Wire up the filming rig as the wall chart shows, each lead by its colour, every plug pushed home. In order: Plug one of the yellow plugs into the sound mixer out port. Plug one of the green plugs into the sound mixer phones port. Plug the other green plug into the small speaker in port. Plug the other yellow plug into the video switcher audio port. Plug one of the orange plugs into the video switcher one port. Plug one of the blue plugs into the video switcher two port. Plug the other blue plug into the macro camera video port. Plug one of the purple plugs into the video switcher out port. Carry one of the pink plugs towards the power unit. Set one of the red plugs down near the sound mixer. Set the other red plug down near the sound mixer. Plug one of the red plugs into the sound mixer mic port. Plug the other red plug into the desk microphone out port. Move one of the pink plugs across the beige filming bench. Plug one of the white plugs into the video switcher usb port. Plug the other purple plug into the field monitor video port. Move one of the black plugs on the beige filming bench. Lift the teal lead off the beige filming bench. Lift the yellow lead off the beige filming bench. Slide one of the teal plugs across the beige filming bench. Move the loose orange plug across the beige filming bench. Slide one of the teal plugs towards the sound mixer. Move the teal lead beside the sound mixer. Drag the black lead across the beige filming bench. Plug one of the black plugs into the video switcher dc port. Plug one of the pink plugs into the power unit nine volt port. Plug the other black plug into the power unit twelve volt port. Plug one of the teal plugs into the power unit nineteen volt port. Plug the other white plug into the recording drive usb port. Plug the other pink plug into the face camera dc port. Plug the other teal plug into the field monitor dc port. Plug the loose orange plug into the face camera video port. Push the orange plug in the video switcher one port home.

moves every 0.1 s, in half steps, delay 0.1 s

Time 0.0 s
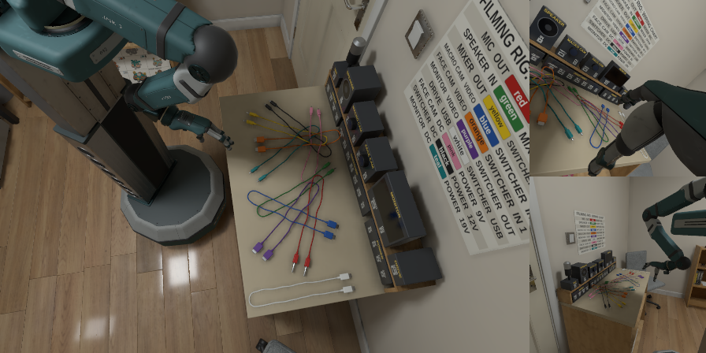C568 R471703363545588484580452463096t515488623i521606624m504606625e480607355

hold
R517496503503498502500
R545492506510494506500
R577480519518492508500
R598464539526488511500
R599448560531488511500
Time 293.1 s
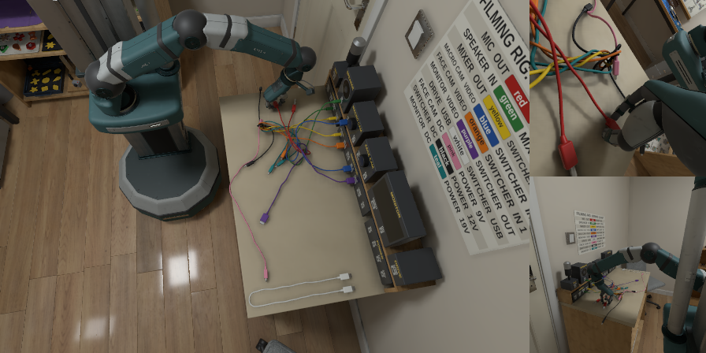C568 R521743426512598517406517469009t518530624i518563625m507545564e458654421

R500496500t498499500i498501500m500499504
Rm500499505
R498494499
R498490499t499499501i499501500
R498478499m500500502
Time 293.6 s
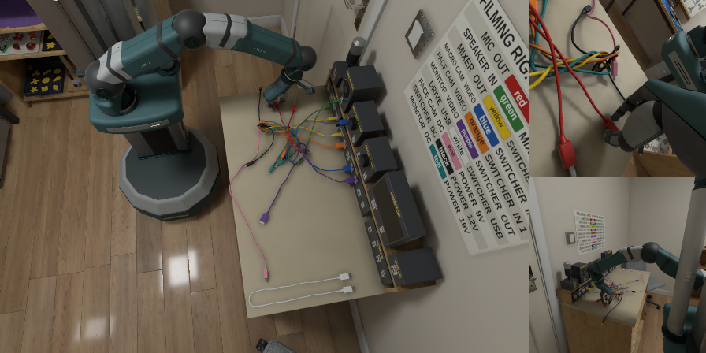C568 R521742426512598517406517469010t516529624i516564625m507544569e458653421

R497462498m500500502
R496450495502498497500m500500502
R498446487506492494500m500500502
R506444474515480486500i499500500m500500502
R513442454521464475500t499500500m500500502
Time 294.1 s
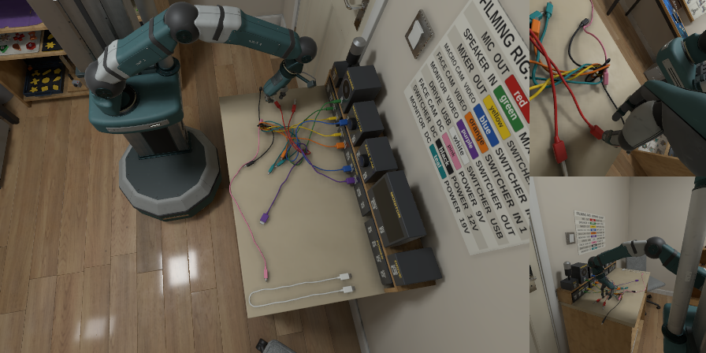C568 R521731424515597521408521466011t516529625i516565625m507543572e454647420

R519432439526448464500m500500502
R524420428525434457500
R528418421518426453500
R530426418508422454500
R533446415499420458500
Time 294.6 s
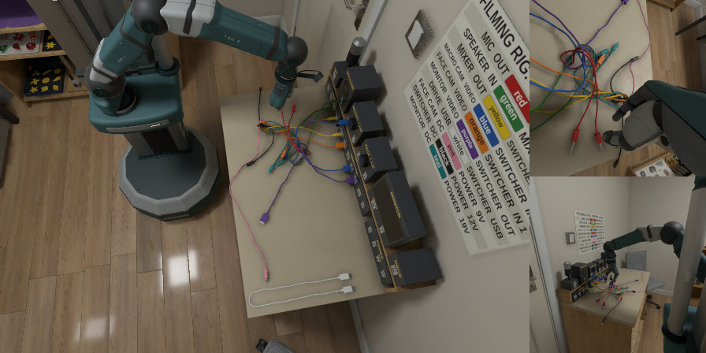C568 R527711408526582551451556434011t515529625i515565625m507543574e440631410

R537470413490418462500
R538486411482416467500
R536492410476414470500
R534494414470416473500
R535494416466418475500
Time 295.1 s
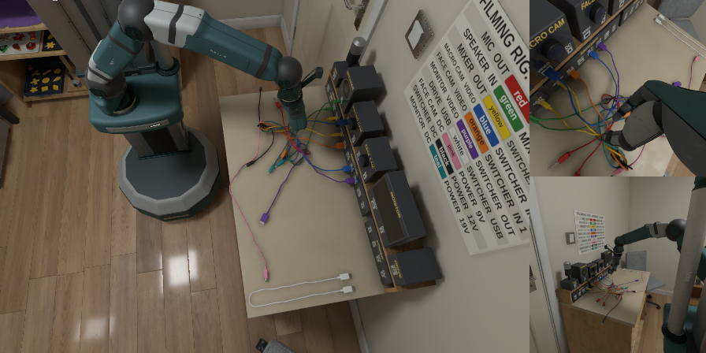C568 R536705385509583554527551418011t515529624i515565625m507543574e436629401

R535494421459420478500
R534496422456422481500
R532496426452424483500
R530494429448428486500
R524496442453440489500
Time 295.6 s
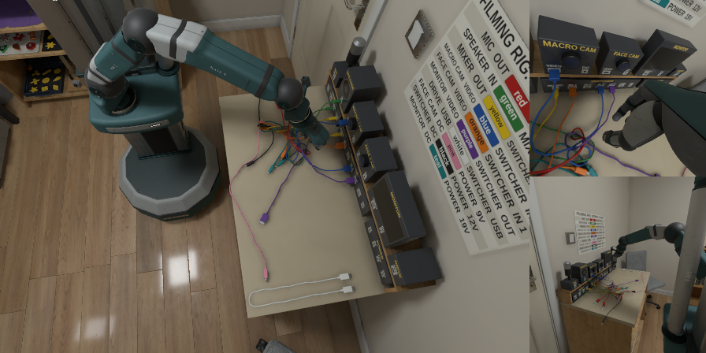C568 R544703364496598520584514447011t515529624i515565625m507543574e438632395

R516498456463456492500
R509500473477472496500
R503500488489488498500
hold
R500500500
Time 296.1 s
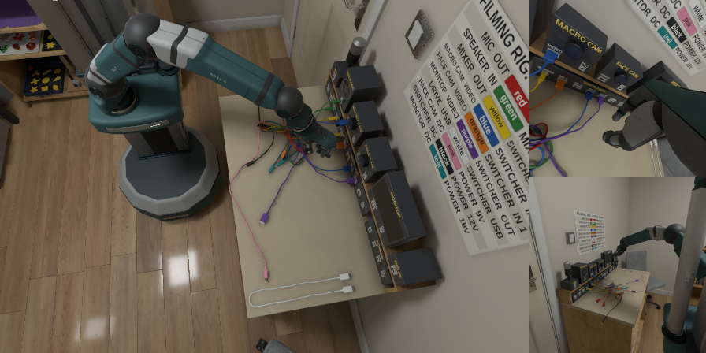C568 R548703355498600495596500471011t515529625i515565625m507543574e439633393

hold
hold
R498500499 B497500500
B489500500
B478500499
B466500499
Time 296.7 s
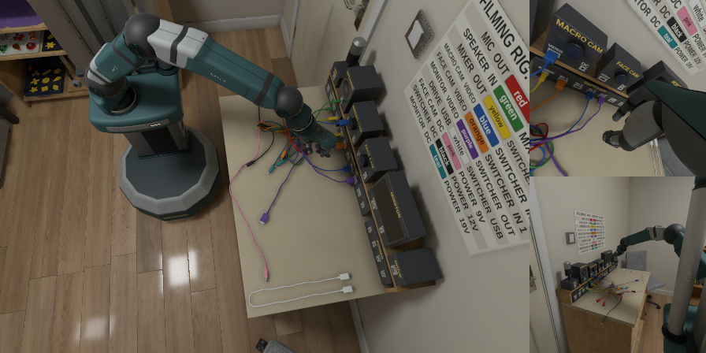C568 R548703356498600495596500471011t515529624i515565625m507543574e438633394

B456500498
B447500497
B440500496
B434500496
B432500496
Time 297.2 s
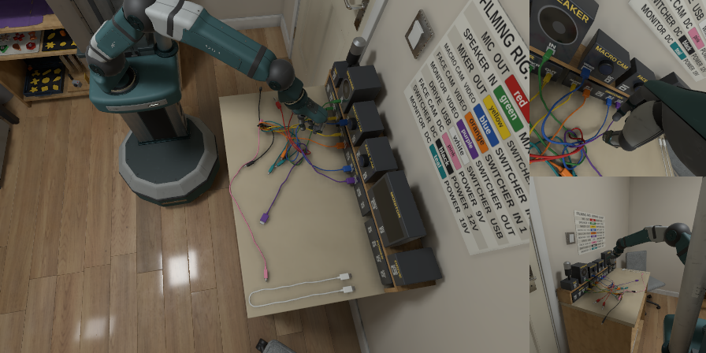C568 R543703378498600495595500470011t515529624i515565625m507543574e434633417

B431500496
B433500495
B437500495
B443500496
B450500497
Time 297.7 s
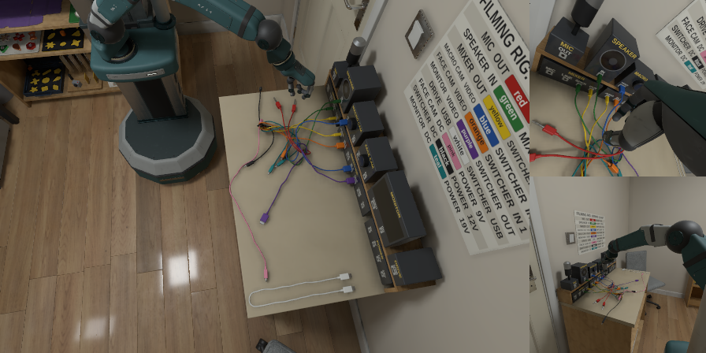C568 R536703411498600495595500469011t515529624i515565625m507543574e428633451

B460500498
B471500498
B483500499
hold
hold
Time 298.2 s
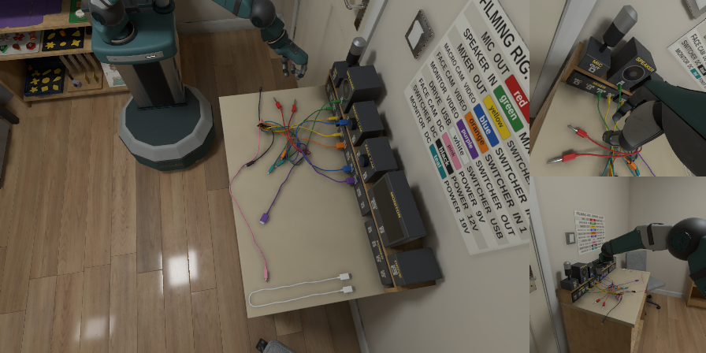C568 R532703428498600495595500468011t515529625i515565625m507543574e425633469

hold
hold
R506528497497496501500
R514562492495492501500
R521598487492488502500
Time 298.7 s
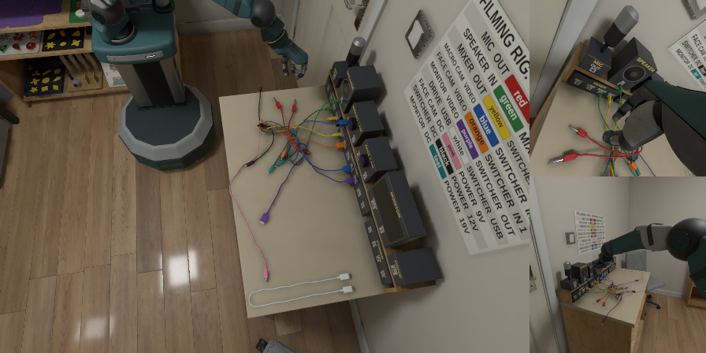C568 R533704428498600495595500469011t515529624i515565625m507543574e425634469

R524610486490486501500
R521598487490488501500
R515570490493492500500
R506536497
R501512498
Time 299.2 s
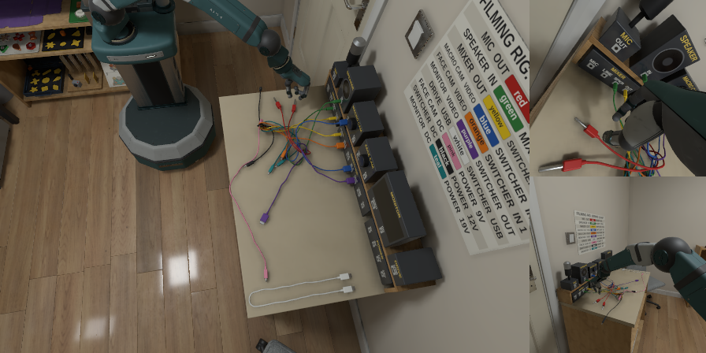C568 R538728424497599487598500479011t515529625i515565625m507543574e434645465

R498500499500500500500
hold
hold
R500520500493492500500
R500540500487484502500
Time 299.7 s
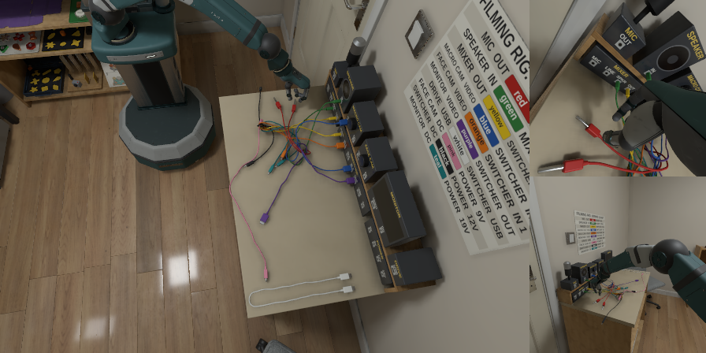C568 R538730424497599486598500479011t515529624i515565625m507543574e435645465

R500554500485480503500
R498552499487484502500
R499544497493490500500
R500532496
R499518497500500500500
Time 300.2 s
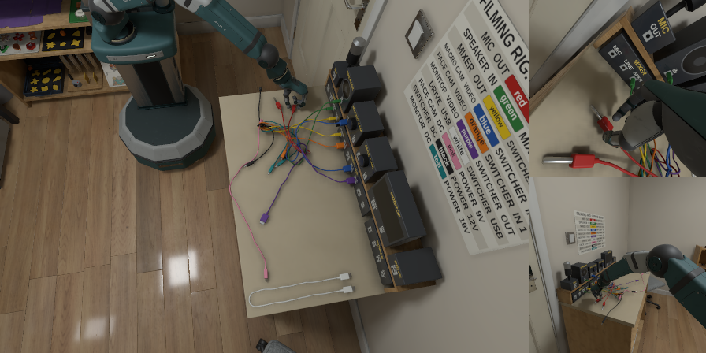C568 R539742423498597476600500492011t515529624i515565625m507543574e437650464

hold
hold
hold
Rt500505500i500495500
hold
Rt501505500i501495500
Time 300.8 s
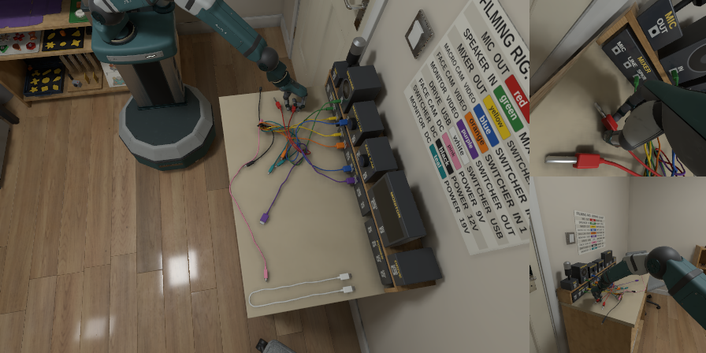C568 R538744423498597476600500492008t515531625i515564626m507543574e438651464

Rt501505500i501494500
Rt500505500
Rt500501499i500498499
Rt501508497i502491497m500500499
Rt502516494i503483493m500500497
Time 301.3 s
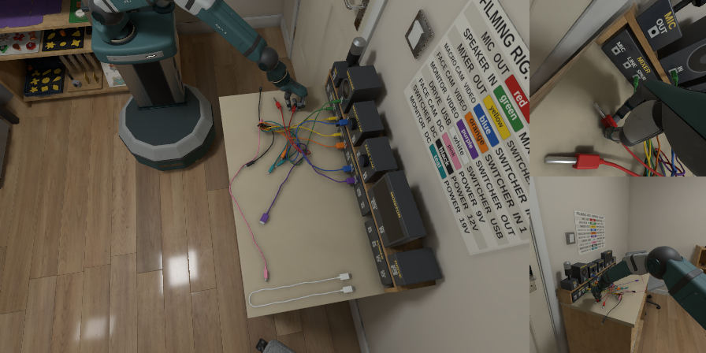C568 R539744423498597476600500492003t515534625i515560626m507543574e438651464

Rt502521492i503480492
Ri503480492m500500497
Rt501514495i502487495m500500497
Rt501508498i501492498m500500497
Rm500500497
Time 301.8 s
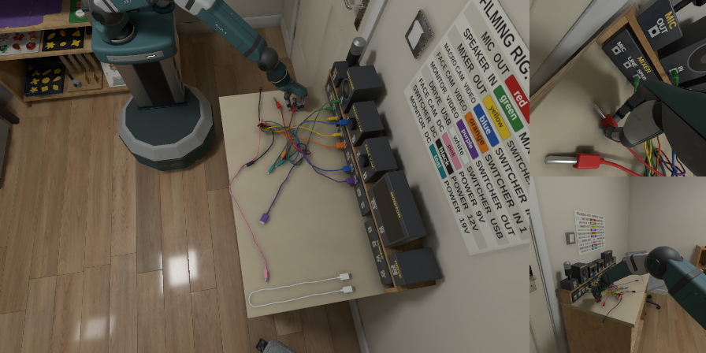C568 R538744423498597476600500492001t515535624i516559625m507544569e438651464

Rm500500497
R500490500m500500497
R499472502t502512496i502490496m500500497
R501458503t501509497i501491497m500500497
R500456504m500501498
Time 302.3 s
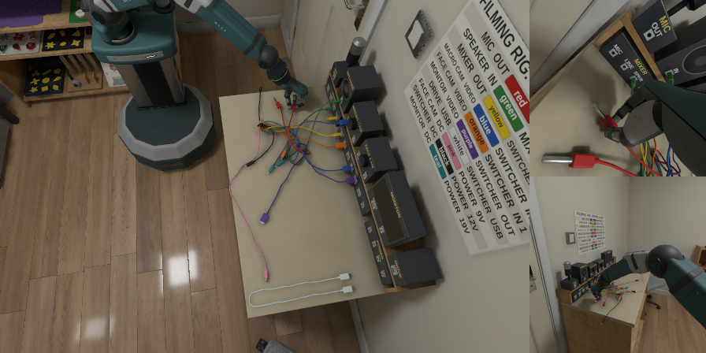C568 R538740423498597476600500492001t515535624i516559625m507544565e437649464

R501468503
R500484500m500501499
hold
hold
hold
R503500515500496500500
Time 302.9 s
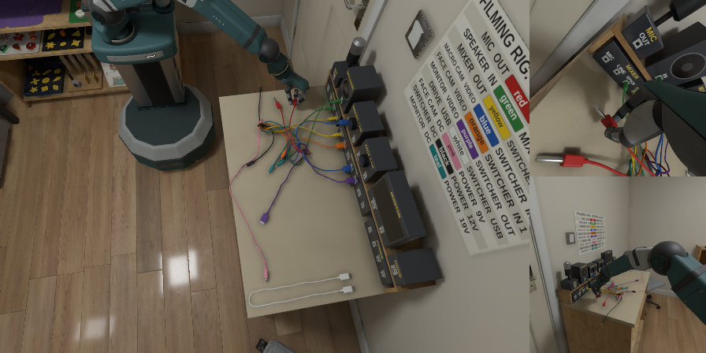C568 R539735424498597476600500492002t515535624i516559625m507545563e436647465

R505500531499494502500
R506498541499492502500
R506498541501492503500
R508498542501494503500
R508500542502494501500
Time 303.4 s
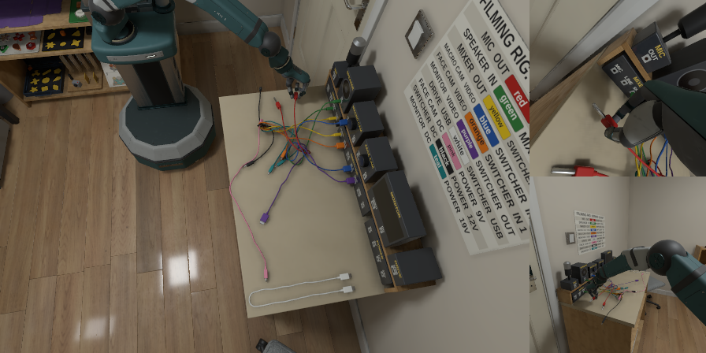C568 R540735432498597476600502498002t515535624i516559625m507545563e436646468

R508500542499492502500
R508500542499492502500
R508498542501492503500
R506498541501494503500
R508498542502494501500
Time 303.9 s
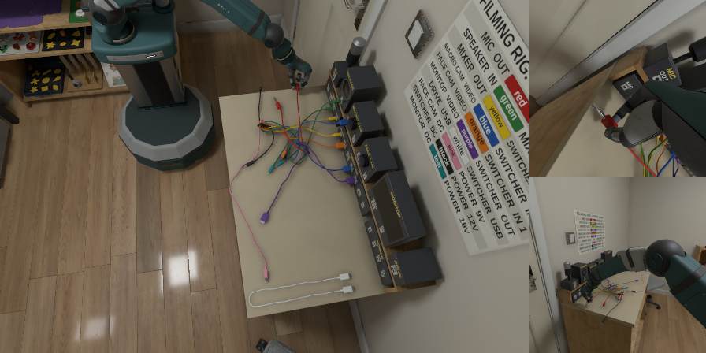C568 R542734442498597476600503504002t515535624i516559625m507545563e437645472

R508500542500492500500
R508500542499492502500
R506500541501492503500
R506500541501494503500
R507498536502494501500
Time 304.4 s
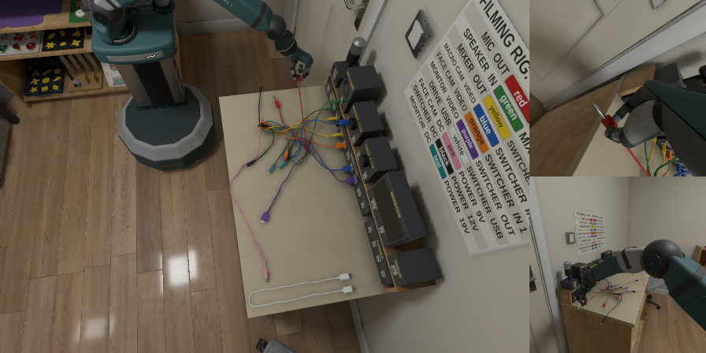C568 R544735453498597475599505511002t514535624i516559625m507545563e438645476

R506498522500496500500
hold
hold
R499500502t503509498
hold
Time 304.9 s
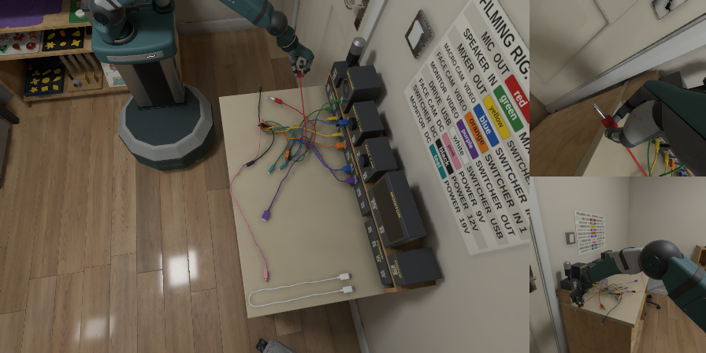C568 R545734456498597475599505513002t514535624i516559625m507545563e438645478

hold
hold
hold
R494486475508516498500
R486474445519536495500
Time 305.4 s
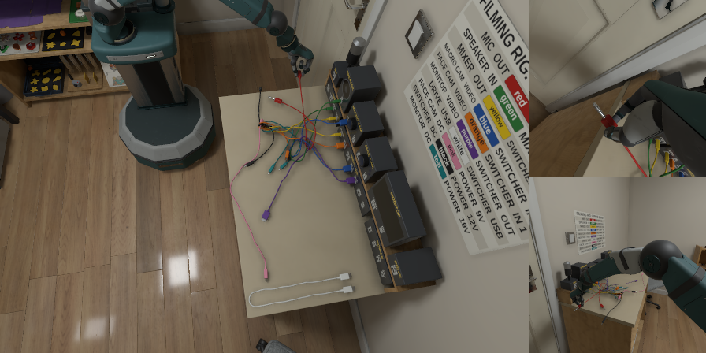C568 R545734456498597476599505512002t515535624i516559625m507545563e438645478

R476478410528558491500
R474496390535570488500
R484530405529560489500
R495556437521540492500t500509497
R506560471514526492500t501511496i502489496
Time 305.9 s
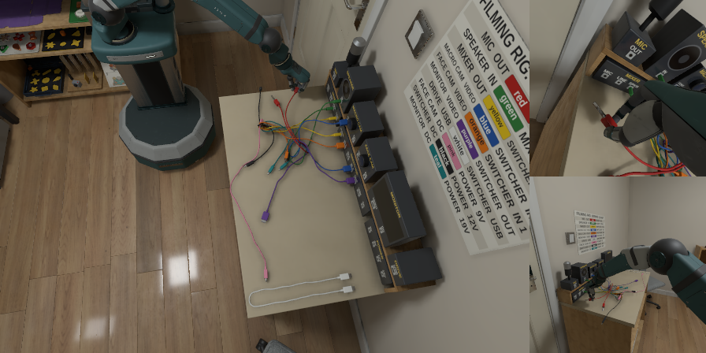C568 R540735436500600502593500464002t516535624i516559625m507545563e436645469

R511548490514522492500t501510497i502490497
R506528497521532487500t501509497i502491497
R500512496530546480500i501491497
R496504495533552471500t501511496i501489496
R495506497534552466500t501509497i501491497
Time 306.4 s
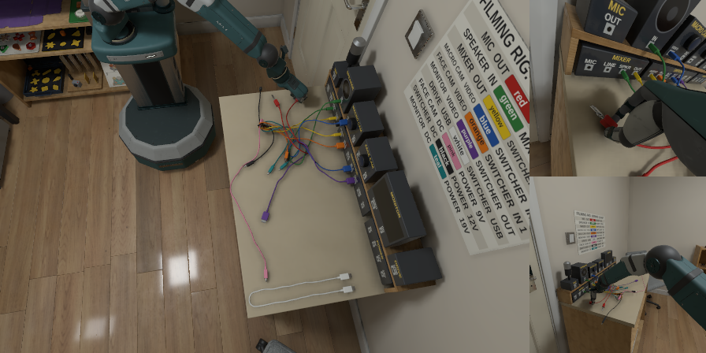C568 R543743434516597520577500437002t515535624i516559625m507545563e438650466

R496506500534548462500t502510497
R496506500532546456500t502512496i502489496
R495508501531540451500t502514495i502487495
R496508502529534447500t502516494i502485494
R498508503524526451500t502518494i503483493
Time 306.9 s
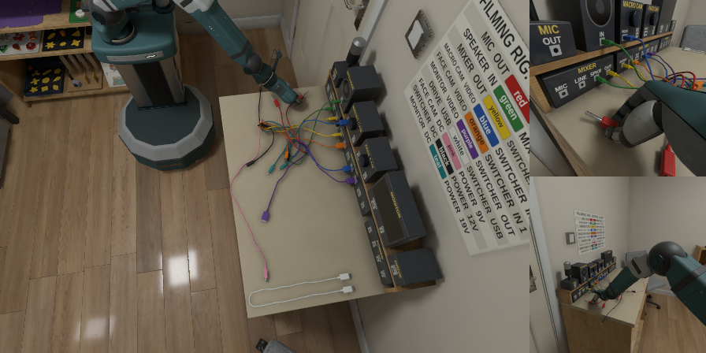C568 R543744434560574530546499411002t515535624i516559625m507545563e436647466

R499508502518518462500t503519493i504481492
R499506502509508477500
Rt503516494i502484494
Rt502514496i499486495
R500500500500500500500t502508498i498492497
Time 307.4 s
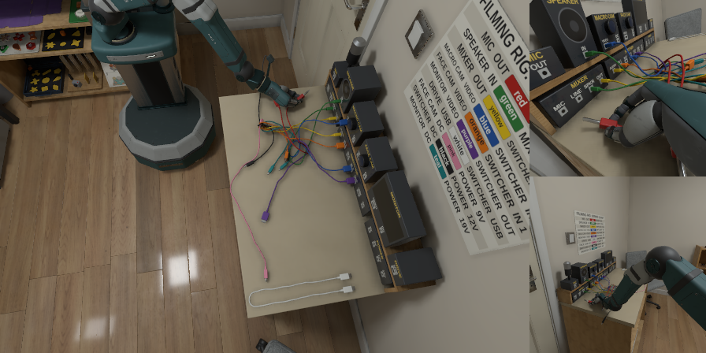C568 R544744434579554530536500407001t515536624i518559625m507545563e438650465

hold
Rt501507498i501492498
Rt500503499i500497499
Rt500499500i500501500
Rt500498500i500501500
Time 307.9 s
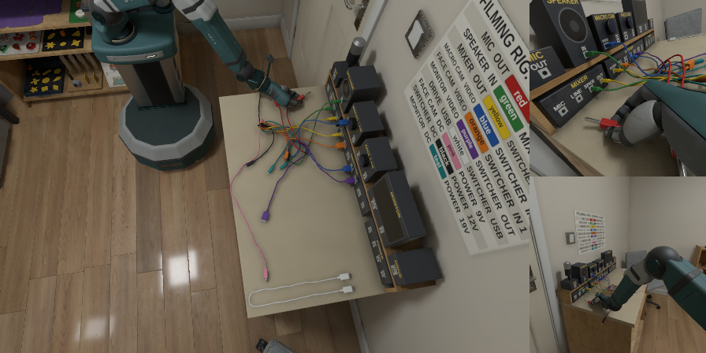C568 R544744434578554530536500407003t515535624i516560625m507545563e438650465

Rt500499500
hold
hold
hold
R502500492
R505500487500502500500i500500499
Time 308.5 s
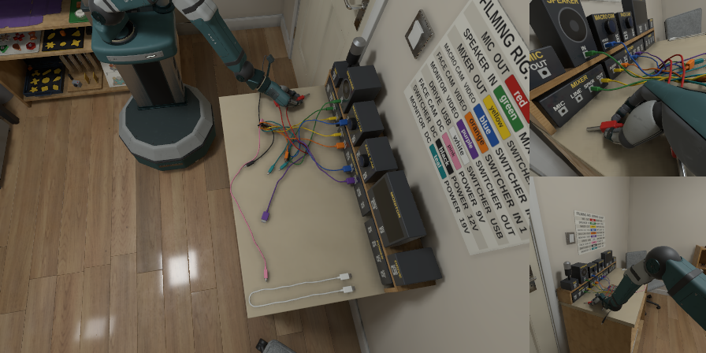C568 R544744434578554530536500407005t515533624i516561626m507545563e438650465

R506500482
R506500482500502500500t500501499
R506500482500502500500
R505500484500502500500t500499500i500500501m499499512
R502500489t500503500i500499500m499498511
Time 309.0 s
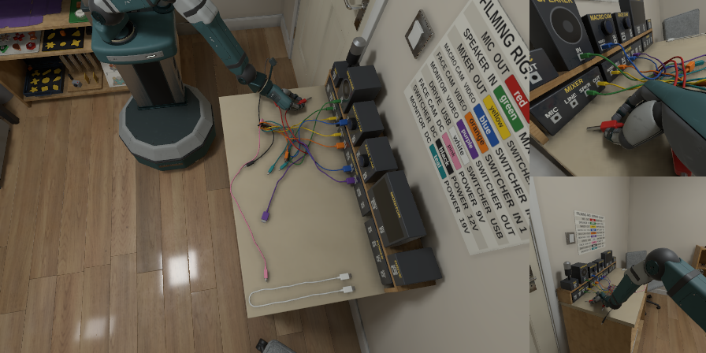C568 R545744430579554528534500406005t515534624i516562625m507545563e439652464

Rt501507498i501494498m499499506
Rm500500497
Rt500503500i500498500m500500497
Rt500502500m500500497
Rt500503500i500497500m500501498
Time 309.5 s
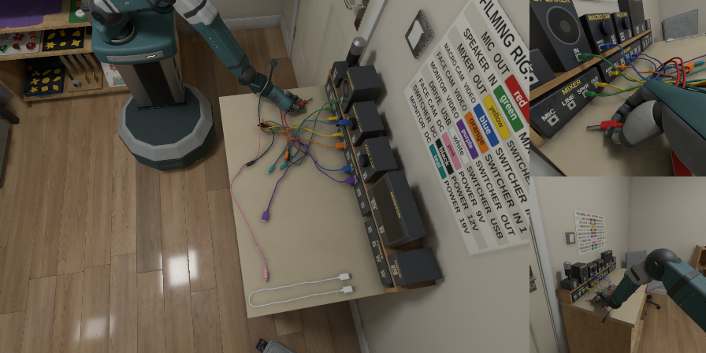C568 R546744429579555528534500406003t516535624i516561625m506543569e439652463

R501498494
R505500487500502500500t500504499
R506500482
R506500482500502500500
R505498484500502500500t499503499i500498499m500499501
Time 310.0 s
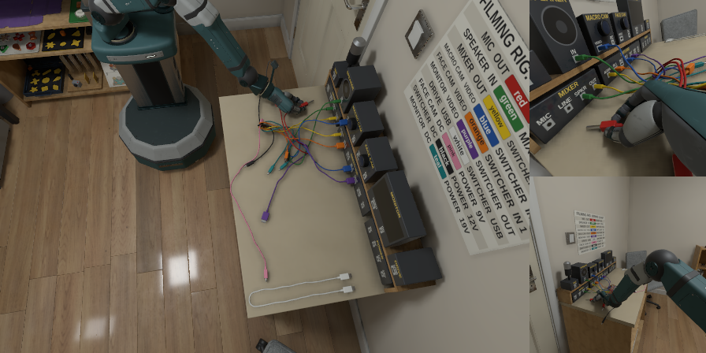C568 R547744427579555527533500405003t516535624i516561625m506544568e439653462

R505500484t500502500m500499502
R502500489500502500500t500501500i500499500
Rm500500502
Rm500500502
Rm500500502
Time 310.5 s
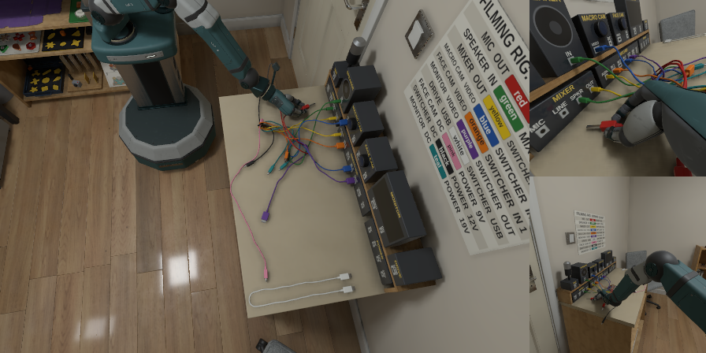C568 R547744424580555526531500405003t515534625i515562626m506543570e439654461

Rt500503499i501497499m500500502
Rt500507498i501493498m500500501
Rt501511496i502489496m500500498
Rt501514495i502487495m500500497
Rm500500497
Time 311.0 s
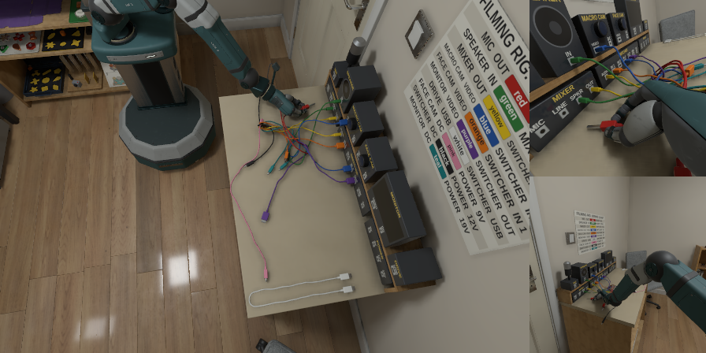C568 R547744424580555526531500405001t515536624i516560625m506543571e439654461

Rt501514496i502487496m500500497
Rt501514495m500500497
Rt501515495i502486495m500500497
R498496499m500500497
R497484498t502516494i502485494m500500497
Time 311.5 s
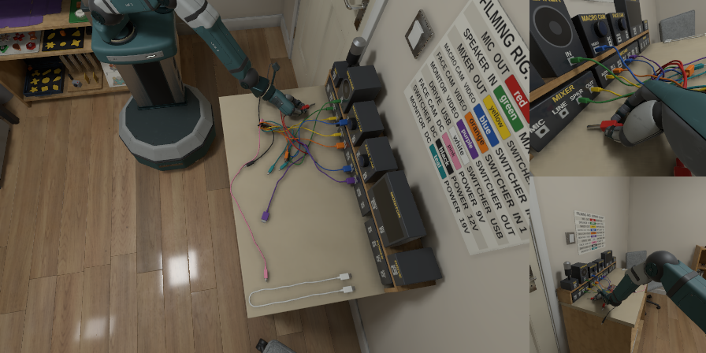C568 R547744424580555526531500405000t515536624i516560625m507543566e439654461

R492468498m500501498
R491456499t502517494i503485494m500501498
R492450498i503484494m500501499
R497454498m500501499
R496462500t502518494i502483494
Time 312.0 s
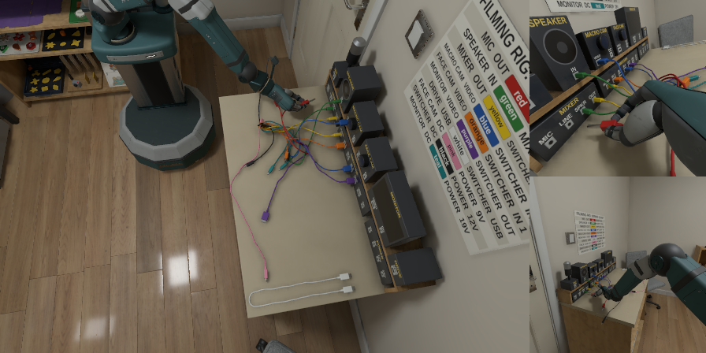C568 R546735423580555526531500405001t515536624i516560625m507545563e436649462

R497478501t502518493
Rt502519493i503482493
Ri503481493
Rt502519492
R501498503504502500500t502520492i503480492
R502488517521506503500i504480492
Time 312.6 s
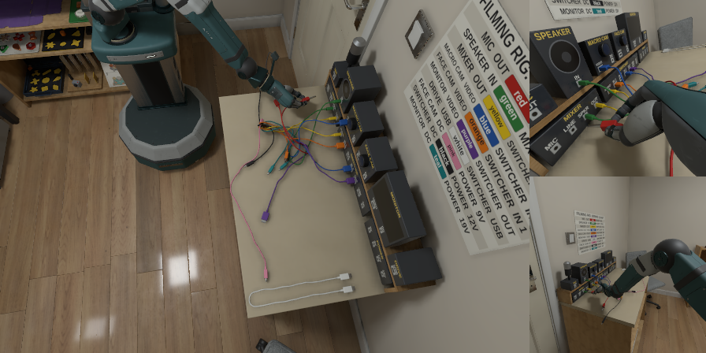C568 R545731423580555526531500405001t515537624i516560625m507545563e434645463

R503480534541514510500i504479491
R504484553563524516500t502522491i504478491
R507500567573532522500i503477490
R518536564563532523500t503522490
R529564549546526520500
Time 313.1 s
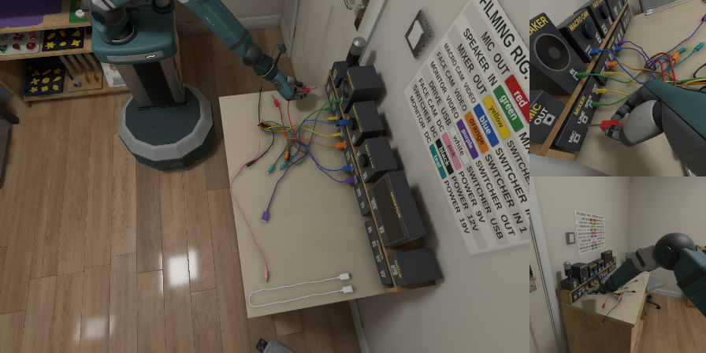C568 R546729434579550534513541410000t515537624i517560625m507545563e432641468

R541558524525514512500t503523490
R547528507
R529508498
R510502499
hold
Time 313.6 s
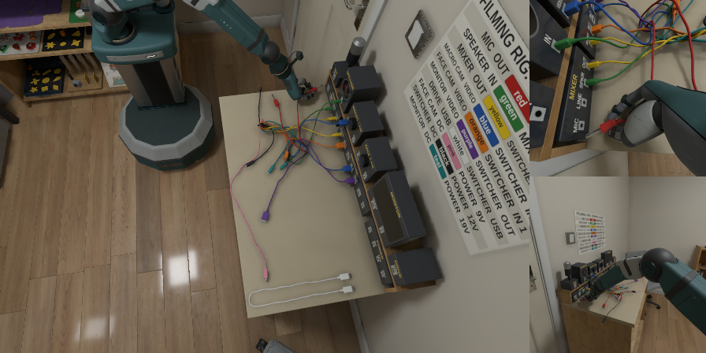C568 R556739440579550536498560420000t510539623i524558625m507545563e441652469

hold
hold
hold
hold
hold
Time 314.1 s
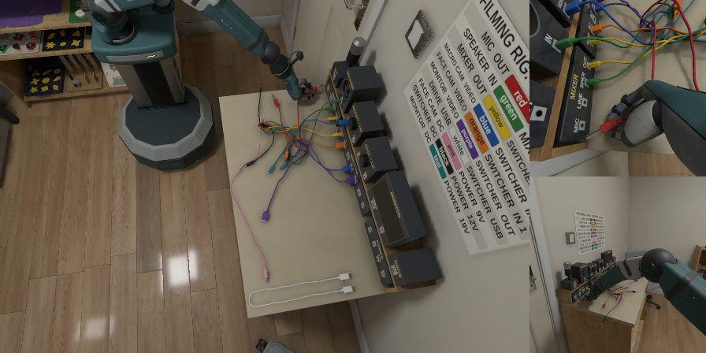C568 R556739441579550536498560420000t510539623i524558625m507545563e441652469

hold
hold
hold
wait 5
R483486497500502500500
R462470494500504500500
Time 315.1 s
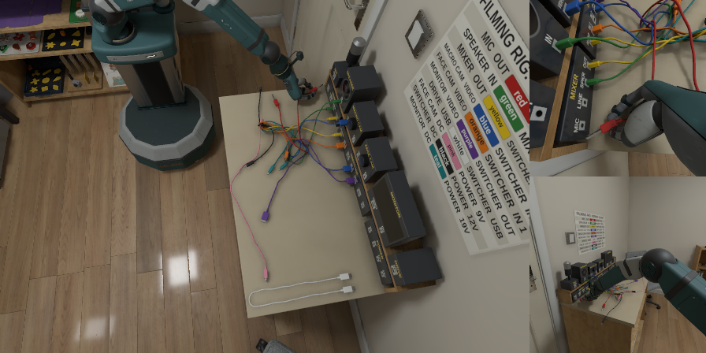C568 R556739441579550536498560420000t509539623i524558625m507545563e441652469

R441452491500504500500
R427444490500506500500
R423440490500506500500
R424440491500506500500
R441454491
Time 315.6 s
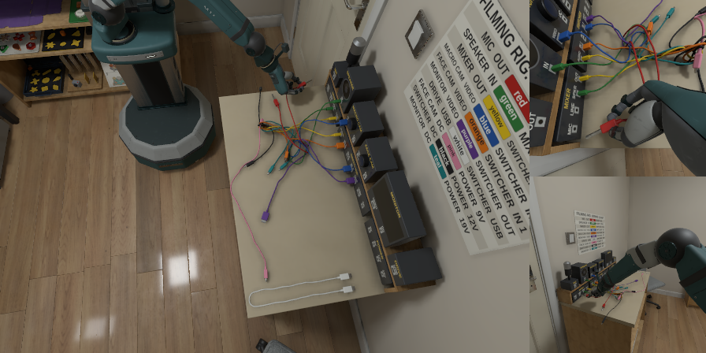C568 R541727438581549533496560420000t509539623i524558625m507545563e429637471

R459468495501504503500
R479484497
hold
hold
R500500500
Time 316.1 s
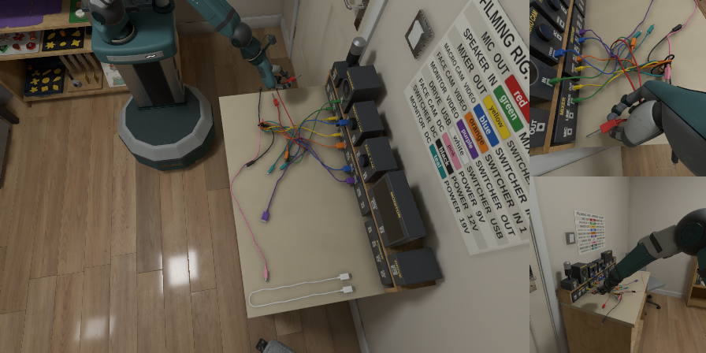C568 R531720437581550531493560420000t509539623i524558625m507545563e421629472

hold
R499500502
B506500500
B518500501
R500500496500500500500 B533500503
B547500505
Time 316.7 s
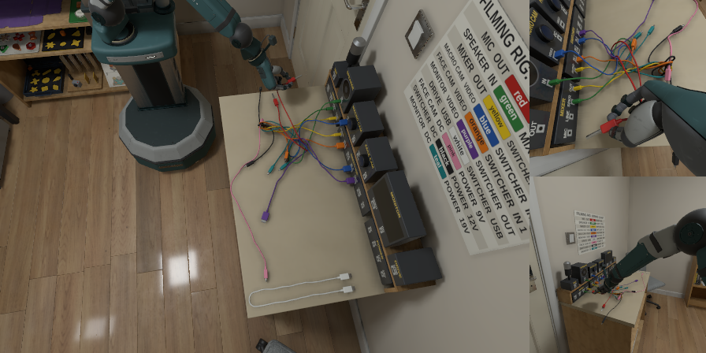C568 R532720434581550531493560420000t509539623i524558625m507545563e421629469

B556500506
B560500507
B560501507
B556501507
B547500504
